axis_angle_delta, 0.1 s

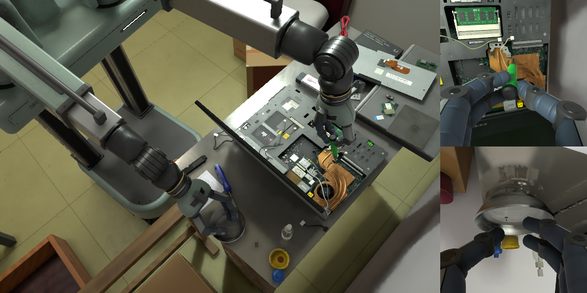R 681 -124 37, 70 10 -71, -15 99 -1, 20, tips 0 -19 146, 12 18 147, -12 18 147. L 787 172 136, 22 0 -98, 94 -27 21, 6, tips 0 11 145, 12 -11 146, -12 -14 146. Camera 864 -259 828, -36 32 -87, 78 62 -10

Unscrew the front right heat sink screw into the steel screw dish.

right position: 0.0 0.0 0.0; gripper: 2.0; thumb: 0.0 0.0 0.0; index: 0.0 0.0 0.0; middle: 0.0 0.0 0.0
left position: 0.1 0.0 -0.4; rotation: -0.35 0.53 0.77 0.2; gripper: 0.0; thumb: 0.0 -1.6 -0.7; index: 0.0 1.1 -0.4; middle: 0.0 1.3 -0.5
